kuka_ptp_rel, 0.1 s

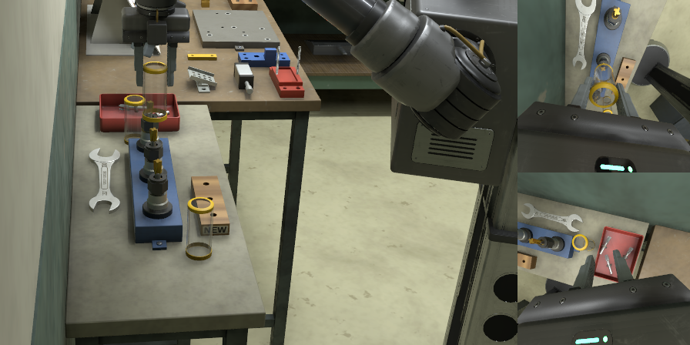R joints 110 35 -110 89 -56 12 103, 651 -221 179, 30 30 -90, 71 -71 0, 34. L joints 124 2 -118 84 -68 37 -81, 550 57 233, 0 0 -100, -95 -32 0, 41. Torso joints 729. Base. Camera 210 1352 786, 10 -87 -48, -99 -15 7

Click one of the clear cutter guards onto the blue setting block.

R: PTP_REL {A1 0.04, A2 0.06, A3 0.02, A4 0.16, A5 -0.02, A6 -0.07, A7 0.08}
L: PTP_REL {A1 -0.32, A2 0.12, A3 0.03, A4 0.34, A5 0.18, A6 -0.50, A7 0.28}
L: GRIP(31.7)
